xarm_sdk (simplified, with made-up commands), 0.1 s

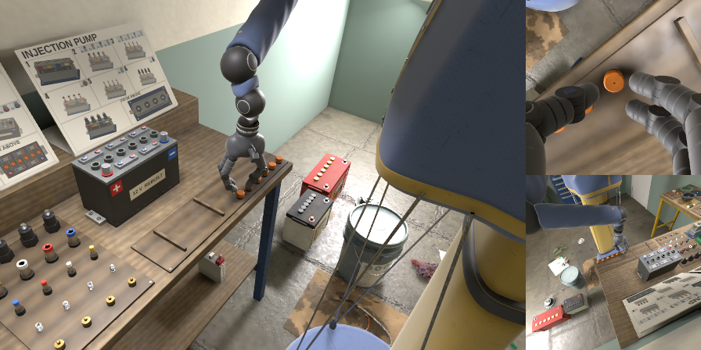R 520 -66 881, 3 3 -100, 75 66 4, 28, tips 0 -26 177, 15 25 178, -15 24 178. Base. Camera 167 704 1565, 28 -74 -61, -91 -41 9
arm.set_servo_cartesian([519.9, -65.9, 880.6, 177.9, -0.2, 131.0])
arm.set_gripper_position(154)
arm.move_thumb(0.0, -25.7, 176.6)
arm.move_index(15.2, 24.6, 177.5)
arm.move_middle(-15.2, 24.2, 178.0)
base.move(0.0, 0.0, 0.0)

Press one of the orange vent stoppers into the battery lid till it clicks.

arm.set_servo_cartesian([515.7, -62.9, 862.8, 177.9, -0.2, 131.0])
arm.set_gripper_position(153)
arm.move_thumb(0.0, -25.5, 176.4)
arm.move_index(15.2, 24.7, 177.5)
arm.move_middle(-15.2, 24.3, 178.0)
